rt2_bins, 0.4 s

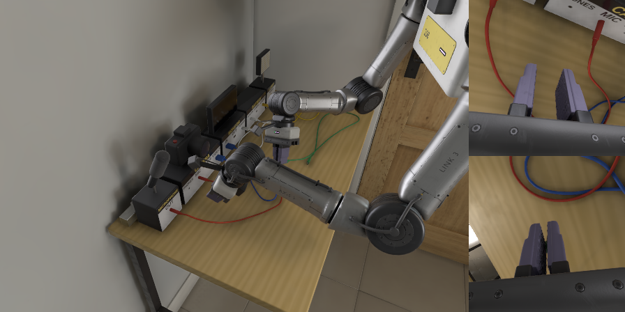R 422 35 858, -3 46 -89, 82 -50 -28, 6. L 584 218 873, 49 -23 -84, -17 -97 17, 26. Base. Camera 413 824 1493, 15 -77 -62, -98 -17 -2

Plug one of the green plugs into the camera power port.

0 151 138 129 155 158 89 254 110 106 131 112 131 138 184 128 128 128
